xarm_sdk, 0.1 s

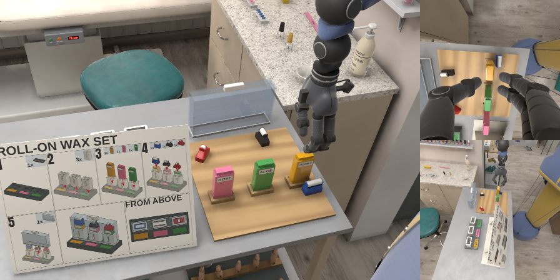R 505 -278 1039, -2 1 -100, -88 48 2, 34, tips 0 -29 177, 15 28 178, -15 28 178. Base. Camera 119 511 1831, 48 -53 -70, -71 -71 5
arm.set_servo_cartesian([504.5, -278.5, 1039.0, 178.8, -0.1, -118.9])
arm.set_gripper_position(191)
arm.move_thumb(0.0, -29.1, 176.6)
arm.move_index(15.2, 27.6, 178.4)
arm.move_middle(-15.2, 27.5, 178.3)
base.move(0.0, 0.0, 0.0)

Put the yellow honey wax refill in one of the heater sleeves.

arm.set_servo_cartesian([501.1, -277.9, 1020.9, 178.3, -0.2, -118.9])
arm.move_thumb(0.0, -29.0, 176.8)
arm.move_index(15.2, 27.7, 178.3)
arm.move_middle(-15.2, 27.6, 178.3)
base.move(-0.1, 0.0, 0.0)
